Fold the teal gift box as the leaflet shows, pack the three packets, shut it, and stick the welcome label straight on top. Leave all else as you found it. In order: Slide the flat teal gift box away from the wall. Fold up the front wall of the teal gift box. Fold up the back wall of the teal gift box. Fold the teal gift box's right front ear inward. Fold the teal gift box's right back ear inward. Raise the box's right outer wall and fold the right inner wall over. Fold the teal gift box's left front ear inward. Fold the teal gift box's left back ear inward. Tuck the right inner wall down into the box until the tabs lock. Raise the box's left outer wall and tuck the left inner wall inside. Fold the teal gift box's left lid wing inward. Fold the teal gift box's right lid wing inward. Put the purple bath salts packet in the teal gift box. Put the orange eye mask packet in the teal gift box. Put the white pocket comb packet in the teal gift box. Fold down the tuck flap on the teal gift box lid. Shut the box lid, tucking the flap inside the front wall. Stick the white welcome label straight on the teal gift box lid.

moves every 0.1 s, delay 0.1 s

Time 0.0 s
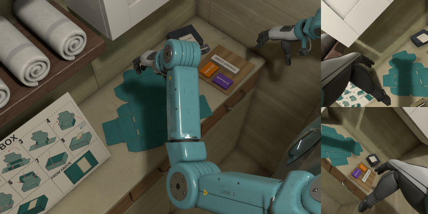C557 R584723442500600500427500568096t515488623i521606624m504606625e667681395 L487693396500600500573500432096t515512623i521394624m504394625e508669310

hold
B502504499
B508515498
B515529496
B520541494
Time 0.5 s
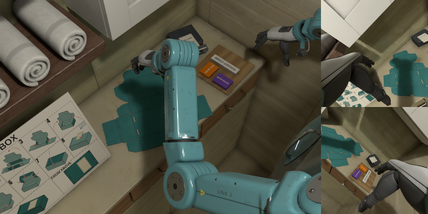C557 R581723441499600500427500569096t515488623i521606624m504606625e665681394 L484693395499600500573500431096t515512623i521394624m504394625e505669309

B523547493
B523547493
B521541494
B516531496
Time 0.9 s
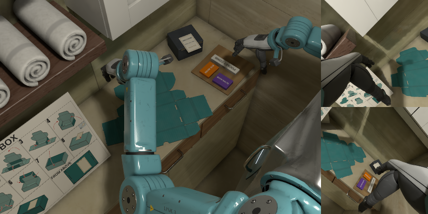C557 R561723433500600500429500570096t515488623i521606624m504606625e646681385 L462693389500600500571500430096t515512623i521394624m504394625e485669304

B509517498
hold
hold
hold
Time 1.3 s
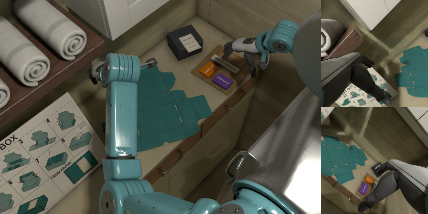C557 R555723431500600500429500571096t515488623i521606624m504606625e637681381 L456693388500600500571500429096t515512623i521394624m504394625e475669301

hold
hold
hold
hold
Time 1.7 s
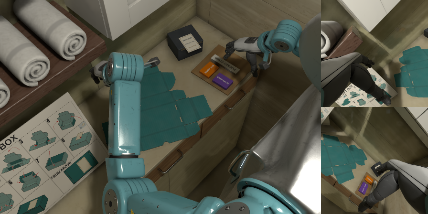C557 R555723431500600500429500571096t515488623i521606624m504606625e637681381 L456693388500600500571500429096t515512623i521394624m504394625e476669302

hold
Re503496505
Re509489515
Re513482524
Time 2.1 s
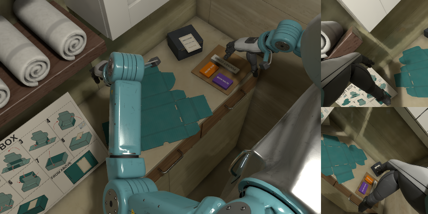C557 R555723431500600500429500571096t515488623i521606624m504606625e638681382 L457693388500600500571500429096t515512623i521394624m504394625e476669301

Re513479527
Re511478526
Re509478525
hold
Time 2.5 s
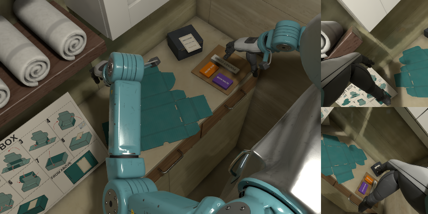C557 R555723432500600500429500571096t515488623i521606624m504606625e642673392 L457693388500600500571500429096t515512623i521394624m504394625e476669301

Re502493507
hold
hold
hold
